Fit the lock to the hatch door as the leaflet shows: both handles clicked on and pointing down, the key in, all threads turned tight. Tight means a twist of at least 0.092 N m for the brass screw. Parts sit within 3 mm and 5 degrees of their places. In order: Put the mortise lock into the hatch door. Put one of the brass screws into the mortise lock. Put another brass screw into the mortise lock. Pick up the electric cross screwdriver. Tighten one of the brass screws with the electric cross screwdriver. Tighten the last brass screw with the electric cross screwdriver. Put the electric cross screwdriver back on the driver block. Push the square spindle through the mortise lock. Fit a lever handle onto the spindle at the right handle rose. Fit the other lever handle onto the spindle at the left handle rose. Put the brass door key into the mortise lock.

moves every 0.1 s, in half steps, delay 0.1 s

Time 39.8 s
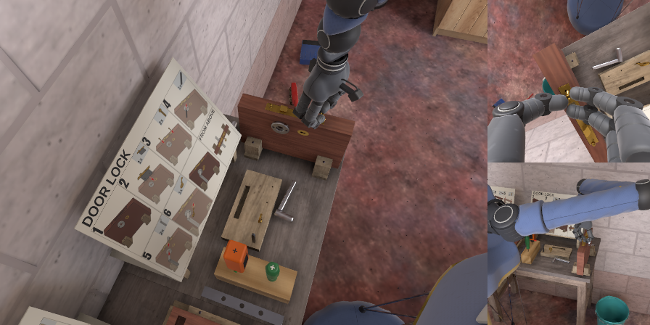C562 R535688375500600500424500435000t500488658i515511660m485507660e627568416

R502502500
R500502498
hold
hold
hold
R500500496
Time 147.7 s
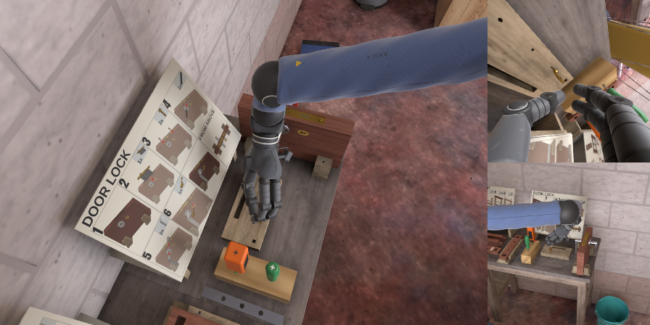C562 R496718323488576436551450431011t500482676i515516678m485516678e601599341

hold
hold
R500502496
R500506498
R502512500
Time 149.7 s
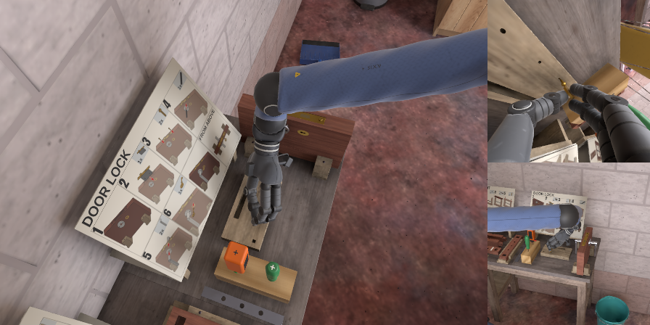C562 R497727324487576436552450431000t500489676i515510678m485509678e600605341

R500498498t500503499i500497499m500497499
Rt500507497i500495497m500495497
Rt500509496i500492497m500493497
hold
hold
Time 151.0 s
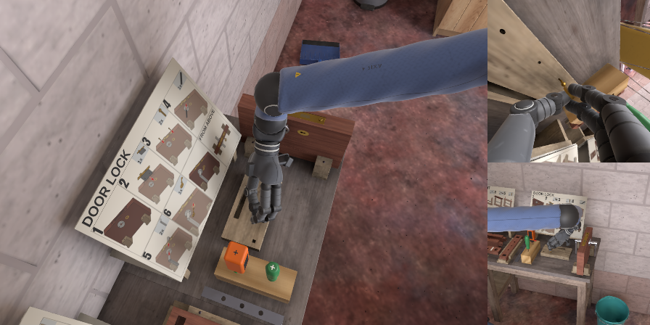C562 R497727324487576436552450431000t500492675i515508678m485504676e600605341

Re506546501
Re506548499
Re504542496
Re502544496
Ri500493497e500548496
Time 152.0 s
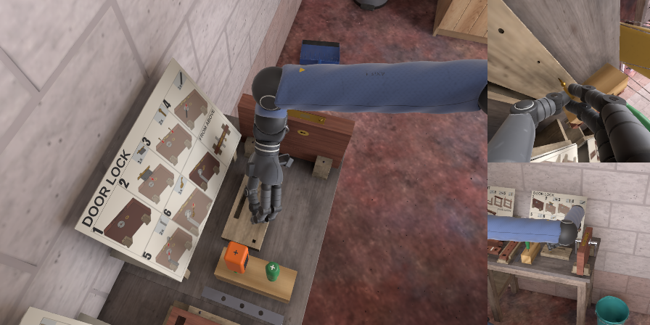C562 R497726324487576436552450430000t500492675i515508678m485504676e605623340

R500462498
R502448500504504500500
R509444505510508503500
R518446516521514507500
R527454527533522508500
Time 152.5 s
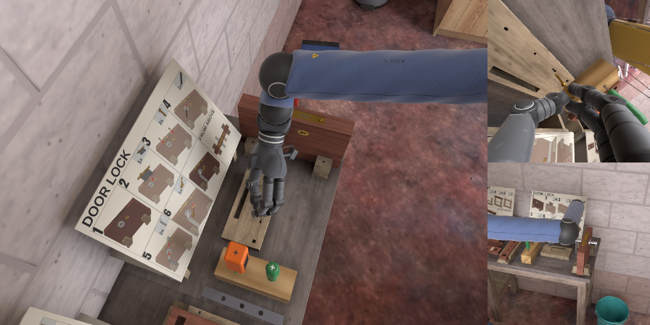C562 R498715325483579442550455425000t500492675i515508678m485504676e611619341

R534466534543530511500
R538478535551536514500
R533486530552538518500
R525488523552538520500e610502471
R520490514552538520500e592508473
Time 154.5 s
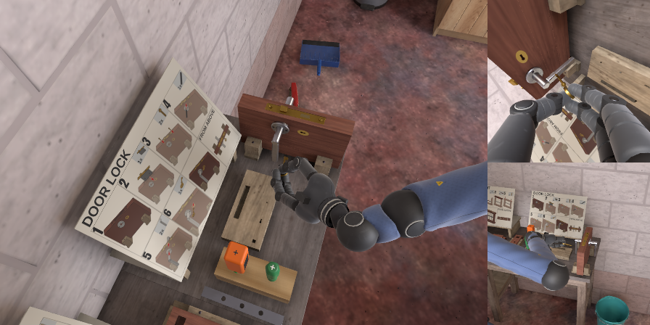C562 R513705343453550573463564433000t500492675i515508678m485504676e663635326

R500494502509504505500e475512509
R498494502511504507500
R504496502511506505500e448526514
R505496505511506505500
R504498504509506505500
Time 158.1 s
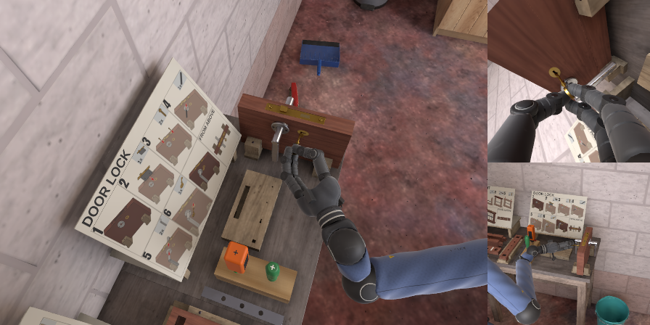C562 R521704357465509593435570469000t500492676i515508678m485504676e658697292

R504498504e514506487
R502496504e512506487
R502496502e510506485
R500496500e508508485
Re507508489
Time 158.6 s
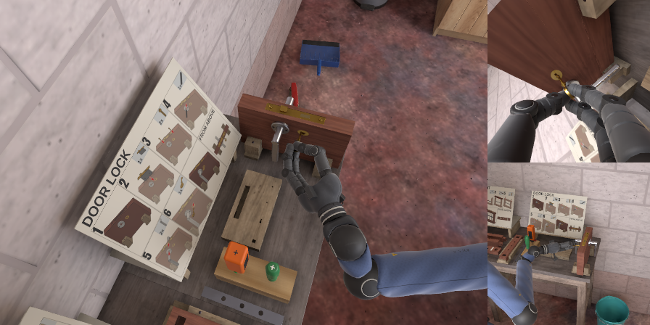C562 R522703359465509593435570469000t500492676i515508678m485504676e659700288

hold
hold
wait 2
R500496498
R502496500
R502496502502500502500
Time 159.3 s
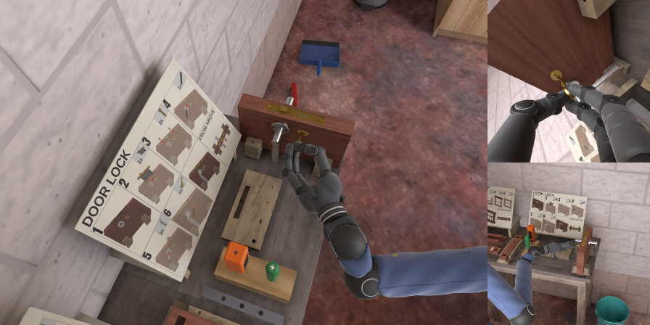C562 R522703359465509593435570469000t500492676i515508678m485504676e660701287

R502496504
R503498506
R503496506
R503496506
R503496508
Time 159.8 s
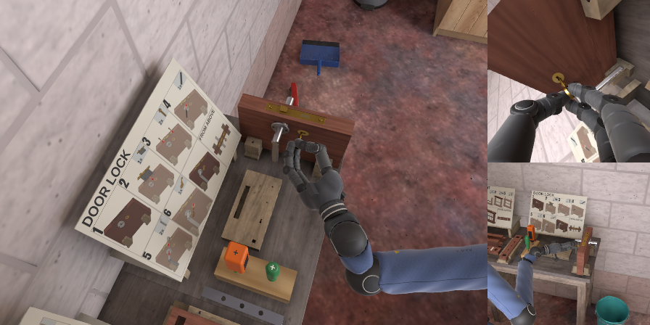C562 R523703362465508593435569470000t500492676i515508678m485504676e661699288

R503496508
R503498506
R503498506
R504496504
R502496502
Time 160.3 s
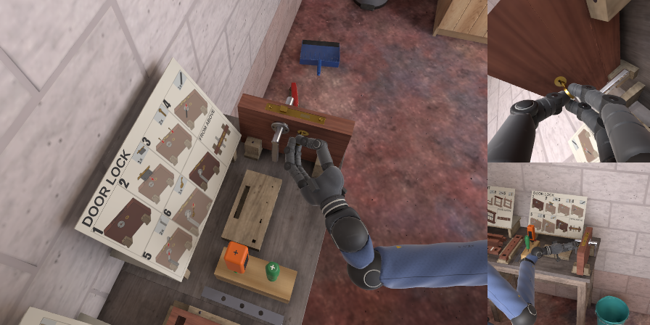C562 R524703364465508593435569470000t500492676i515508678m485504676e662698289

hold
R500496498
hold
hold
R498498498500500486500
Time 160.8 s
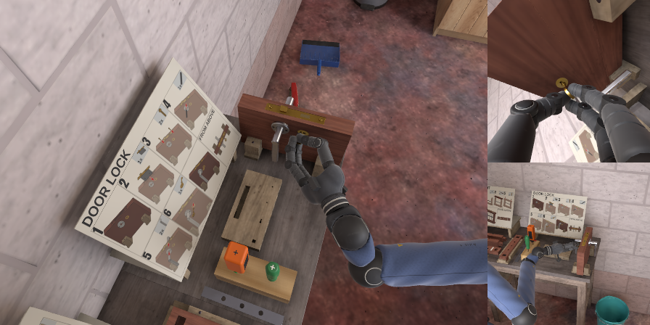C562 R524703365465508593435569469000t500492676i515508678m485504676e663697289

R496498498497500471500
R496498498496500465500
R496500496496502467500t500505498i500493497m500497499
R496498496496502479500t500502499i500498499m500499499
Rt500499500i500501500m500501500
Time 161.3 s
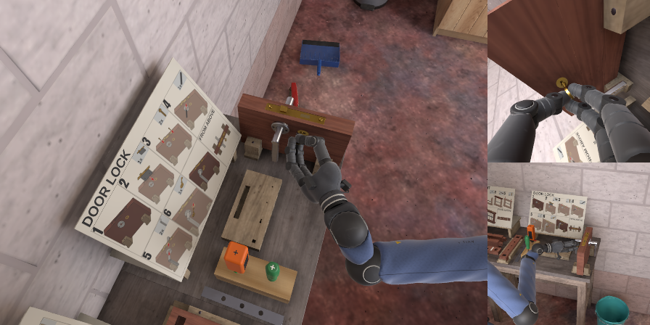C562 R523704365469519593453582468000t500491676i515508678m485504676e659698291

Rt500498500i500502500m500502500
Rt500497500i500503500m500504500
Rt500496500i500504500m500505500
Rt500493500i500506500m500508501
Rm500507501
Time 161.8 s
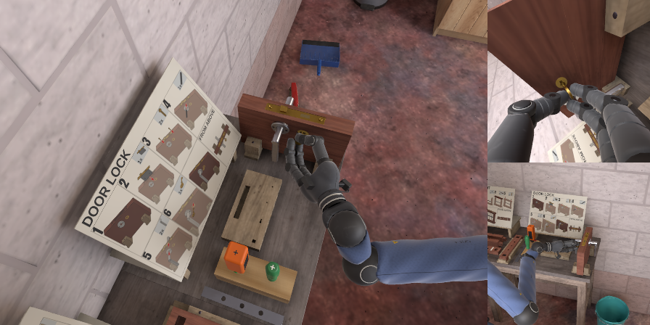C562 R523704365469520593454583467001t500487676i515512678m485509676e659698291

Rm500505501
Rm500503501
hold
R499496490
R500496482
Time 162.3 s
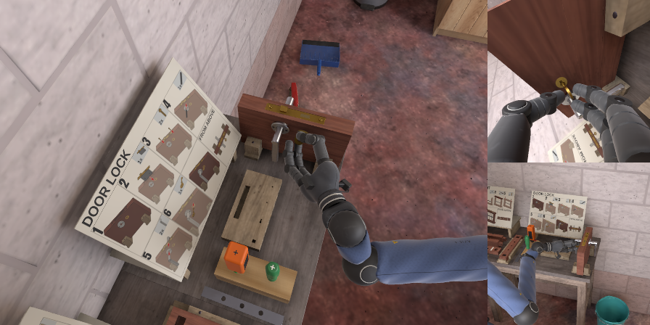C562 R523704365469520593454583467011t500482676i515516678m485515678e659698291

R502492468e501518478
R503488456t500495500i500505500m500505500e499538454
R514478447502500500500t500487500i500513500m500514500e506552432
R528468447t500487500i500514500m500514500e513554421
R538460454e522548418
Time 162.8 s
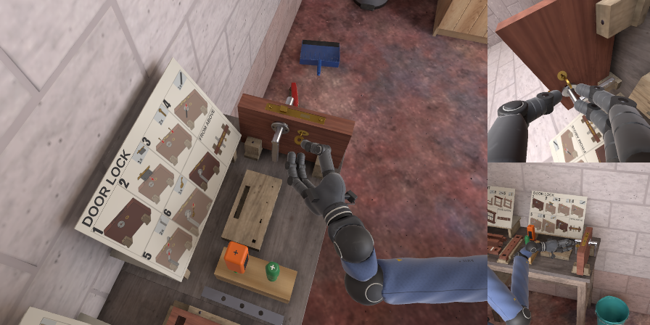C562 R527700353468520593455583467032t500472676i515526678m485526678e659709277

R543458463i500504500e523538424
R535468474e522520452
R522478484e516502482
R509488493
hold
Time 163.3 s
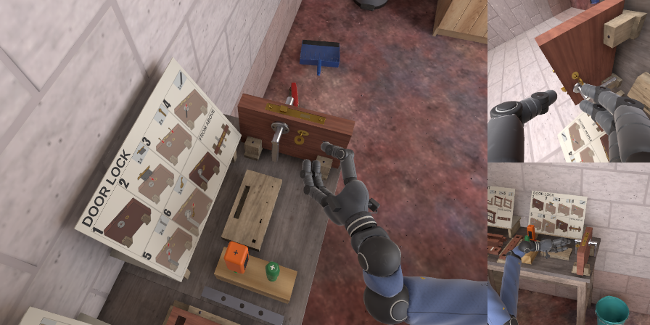C562 R535693347469520593455583467039t500468676i515530678m485530678e663714266

hold
hold
hold
hold
hold
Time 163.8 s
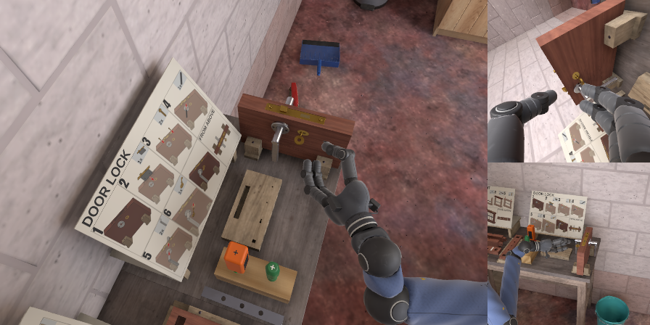C562 R535693347469519593454583468039t500468676i515530678m485530678e663714265

hold
hold
hold
hold
hold
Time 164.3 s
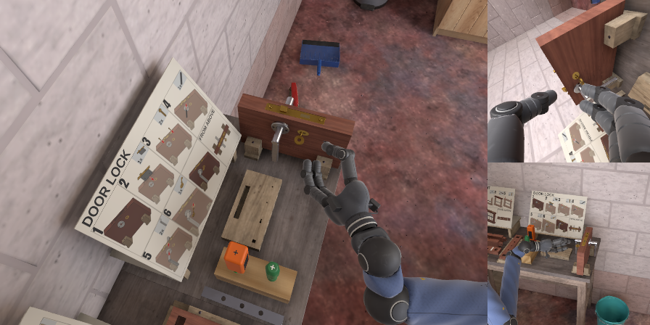C562 R535693347469519593454583468039t500468676i515530678m485530678e663714265

done
